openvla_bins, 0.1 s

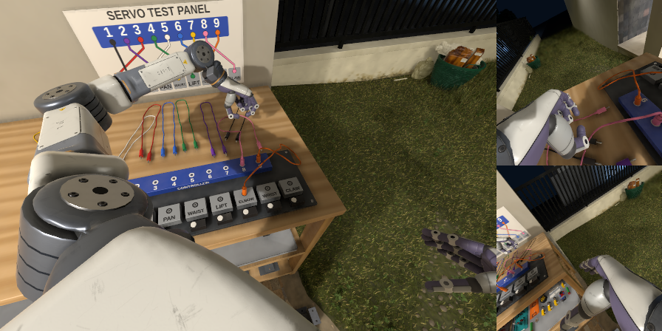R 351 177 398, -76 6 64, 51 -55 66, 96, tips 15 -12 123, 21 106 124, 4 106 125, -13 107 122, -28 104 102. L -18 -158 696, 8 80 59, -95 24 -19, 10, tips 17 -29 107, 18 -65 108, 6 -44 74, -10 -40 66, -21 -39 59. Base. Head 40 50. Camera 525, 0 -64 -77

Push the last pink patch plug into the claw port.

128 128 128 128 128 128 255 128 128 128 128 128 128 128 128 128 128 128 128 128 128 128 131 138 125 121 130 128 27 128 128 128 128 128 128 128 128 128 128 128 128 128 128 128 128 128 128 128 128
